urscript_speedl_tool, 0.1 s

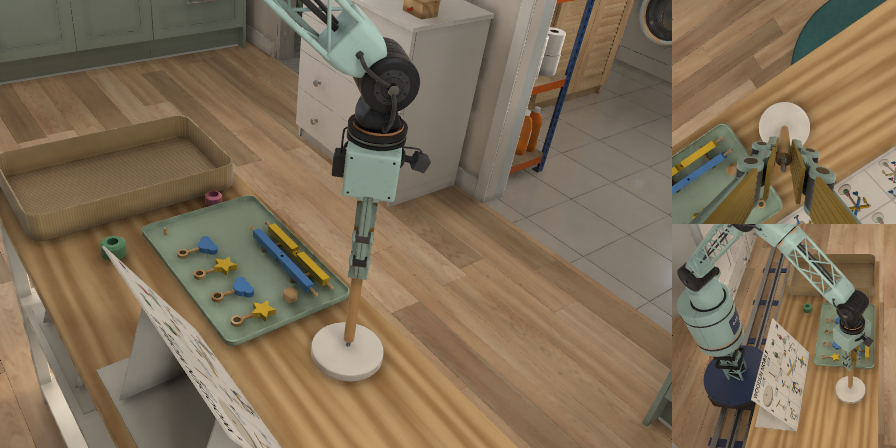R 104 721 904, 0 100 -1, -11 -1 -99, 18. Camera 946, 5 58 81, 100 -9 0

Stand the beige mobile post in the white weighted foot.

speedl(in_tool([-0.002, -0.006, 0.027, 0.00, 0.00, 0.00]), a=5)
rq_move(239)
